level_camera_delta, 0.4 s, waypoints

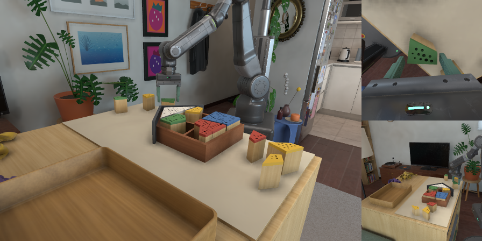R -53 273 1029, 0 100 0, -98 0 -18, 79. Base. Camera 354, 1 35 94, 100 -2 0

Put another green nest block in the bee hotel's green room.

R500500500500500500460 B500500500
